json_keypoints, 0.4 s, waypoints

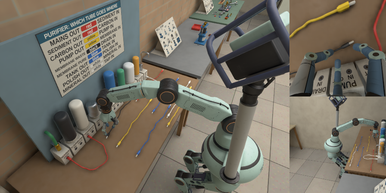R 598 264 849, -1 3 -100, 73 68 1, 47, tips 0 -21 147, 45 26 147, -18 11 146. Base. Camera 48 754 1766, 37 -63 -68, -86 -51 0
{"arm": {"points": [598.6, 260.7, 968.7, 573.2, 241.6, 848.3, 621.9, 287.3, 849.3], "thumb": [0.0, -20.9, 146.6], "index": [45.4, 26.3, 146.8], "middle": [-18.0, 10.5, 146.4]}, "base": [0.0, 0.0, 0.000]}

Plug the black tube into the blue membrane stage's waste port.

{"arm": {"points": [598.0, 260.5, 964.7, 573.2, 241.5, 844.1, 621.9, 287.4, 845.5], "thumb": [0.0, -21.2, 147.0], "index": [46.0, 26.6, 147.2], "middle": [-17.8, 10.3, 146.3]}, "base": [0.1, 0.1, 0.000]}
